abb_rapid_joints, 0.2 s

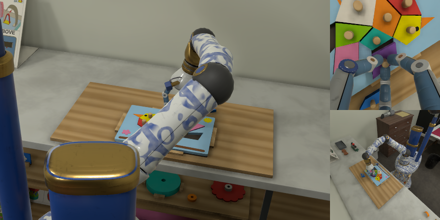R joints 71 52 69 81 -33 76 -18, 521 -215 862, 7 25 -96, 96 23 13, 9, tips 0 -12 146, 11 6 146, -11 7 146. Torso joints 386. Base. Camera -717 -37 1643, 84 -10 -53, -8 -99 6
MoveAbsJ [70.6,52.3,69.0,81.2,-33.5,76.0,-18.5], vmax, fine, tool0;
g_MoveTo 9.3;
Set_thumb [0.0,-12.0,146.0];
Set_index [11.0,6.3,146.1];
Set_middle [-11.2,7.0,145.9];
Set_torso [385.5];
Set_base [0.0,0.0,0.0];

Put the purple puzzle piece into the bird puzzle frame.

MoveAbsJ [69.7,52.2,68.4,80.9,-33.8,76.6,-17.9], vmax, fine, tool0;
g_MoveTo 0.0;
Set_thumb [0.0,-9.9,145.1];
Set_index [7.8,4.6,144.7];
Set_middle [-7.9,5.3,144.4];
Set_base [0.0,-0.2,0.0];
